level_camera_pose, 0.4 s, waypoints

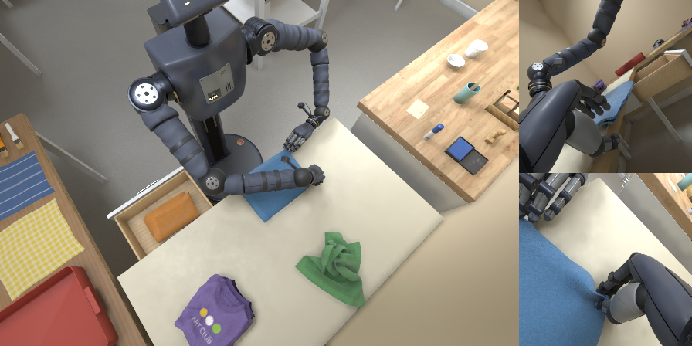R 233 1016 395, 0 100 -4, 75 3 66, 1, tips 15 33 124, 21 50 125, 5 48 126, -13 47 121, -28 49 109. L 156 1026 566, -49 71 -51, 48 71 52, 40, tips 15 -19 124, 21 -74 125, 4 -74 125, -13 -75 122, -27 -77 109. Base. Camera 1839, 2 92 38, 100 -2 0
R558754349500600496575503566001t500500500i500500500m500500500r500500500l500500500 L539756392451571449548571552040t500500500i500500500m500500500r500500500l500500500 B500500500

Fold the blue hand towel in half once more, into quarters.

R558754349500600495576503565000t504536483i497478489m501489494 L537757389451571449549571551040t499500500i500501500m500499500r501501500 B499500500
